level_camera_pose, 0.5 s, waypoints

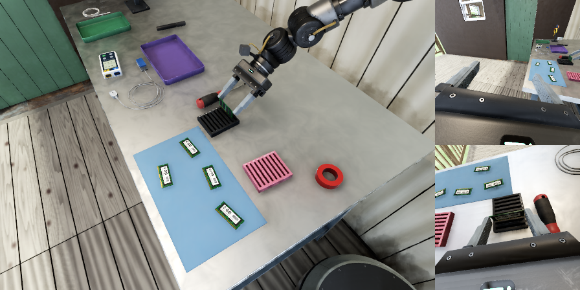R 22 523 542, -67 60 -44, -55 -1 83, 69. L 33 349 -165, -76 7 65, 64 26 72, 110. Camera 581, -2 80 59, 100 3 0
R505631385433560456445499583069 L508587209424507565564526572110

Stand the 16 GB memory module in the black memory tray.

R506633385433560456445500583061
